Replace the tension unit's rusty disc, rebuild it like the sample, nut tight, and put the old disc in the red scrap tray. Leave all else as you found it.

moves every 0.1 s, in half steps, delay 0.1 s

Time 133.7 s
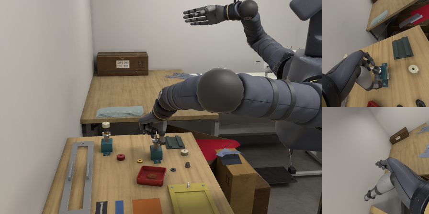C519 R530521586404517479480504598096t515488623i521606624m504606625r487607622l472604602e612550633 L497621505498600504552504415020t517478607i517430608m506456568r490459560l478460554e530547409

L500498500m500500505l501501503
L500488500m500500503r500500502
L500472500m500500502r500500502l500500502
L501454498m500500501r500500502e510474495
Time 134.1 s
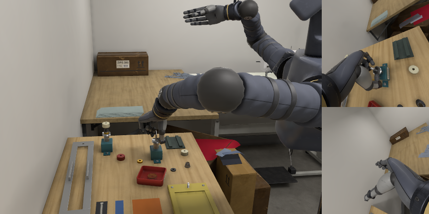C519 R529521586404517479480504598096t515488623i521606624m504606625r487607622l472604602e612550633 L497618505498600504552505415019t517477606i517429608m506457573r490460564l479461558e531546408

L497442497r500500502l500500502e513470494
L474448483e512486485
L448470465e510504478
L440508458
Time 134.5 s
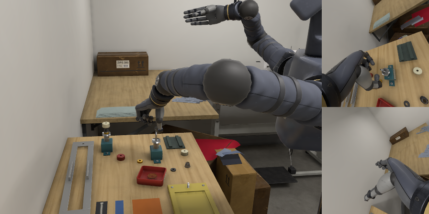C519 R530521586404517479480504598096t515488623i521606624m504606625r487607622l472604602e612550633 L491608501497600504552505415019t517477606i517429608m506456574r490460566l478461559e533543406

L445544462
L465572478
L490586492e487536506
L500582500e488528511
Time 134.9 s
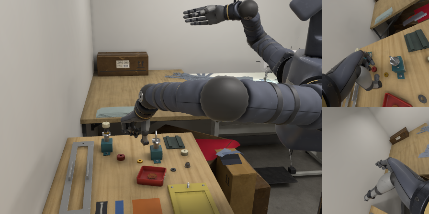C519 R529520586404517479480504598096t515488623i521606624m504606625r487607622l472604602e612550633 L483622496498600504552504414019t517477606i517429608m506456574r490460566l478461559e531551405

L502568501e490524511
L501552498
L500534500
L500514500
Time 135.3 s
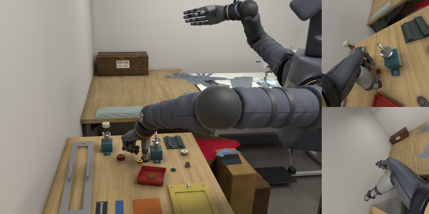C519 R529521586404517479480504598096t515488623i521606624m504606625r487607622l472604602e612550633 L483634496498600504552504415019t517477606i517429608m506456574r490460566l478461559e530556407

hold
hold
hold
L500506500t500496500i500505499
L500512500t501495500i501506499
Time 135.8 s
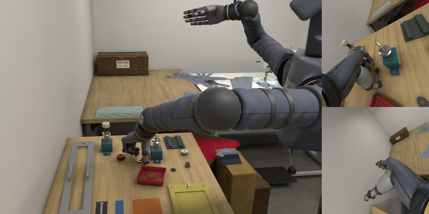C519 R530521586404517479480504598096t515488623i521606624m504606625r487607622l472604602e612550633 L483634496497600504552505415019t517477606i517429608m506456574r490460566l478461559e529557407

L502510501i501505500
L500504500t500498500i500505500
Lt500499500i501505500
Lt500498500i501505500
